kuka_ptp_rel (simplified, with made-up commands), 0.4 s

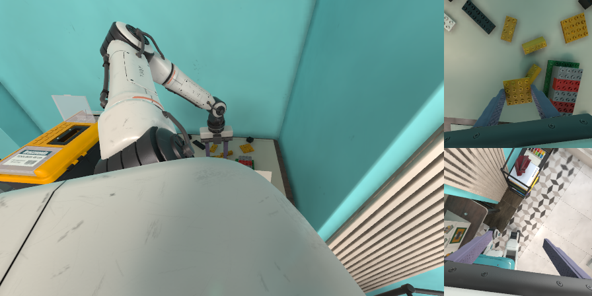R joints 133 39 -97 110 -51 98 -108, 343 -144 419, 0 0 -100, 0 -100 0, 128. L joints 26 111 -69 99 -72 48 66, 228 612 84, -1 0 -100, 99 -16 0, 63. Torso joints 378. Base. Head 73 40. Camera 94 82 607, 22 74 -64, 96 -29 0

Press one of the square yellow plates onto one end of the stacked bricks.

L: PTP_REL {A1 1.20, A2 -17.34, A3 18.92, A4 -11.86, A5 -12.39, A6 19.56, A7 -2.52}
L: GRIP(52.9)
